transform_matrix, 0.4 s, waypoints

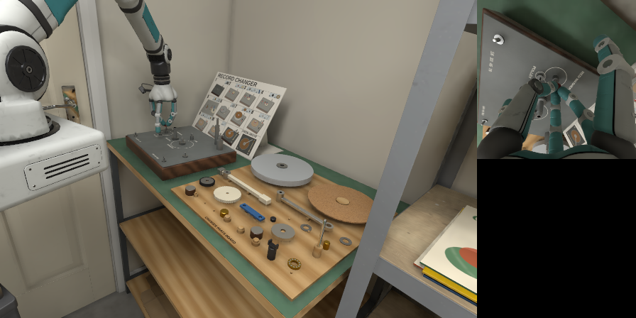R 650 211 97, 5 -5 -100, 68 -73 7, 4, tips 0 -9 146, 89 -29 145, 6 8 147, -7 7 147, -89 -29 145. Base. Camera -137 -542 436, 81 43 -41, 50 -86 8
matrix: 0.728 0.684 0.047 0.650 0.686 -0.726 -0.049 0.211 0.001 0.068 -0.998 0.097; gripper: 0.004; thumb: 0.000 -0.009 0.146; index: 0.089 -0.029 0.145; middle: 0.006 0.008 0.147; ring: -0.007 0.007 0.147; little: -0.089 -0.029 0.145
base: 0.000 0.000 0.000

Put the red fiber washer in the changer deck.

matrix: 0.728 0.684 0.047 0.649 0.686 -0.726 -0.049 0.210 0.001 0.068 -0.998 0.087; gripper: 0.000; thumb: 0.000 0.000 0.142; index: 0.090 -0.029 0.145; middle: 0.000 0.001 0.142; ring: 0.000 0.001 0.142
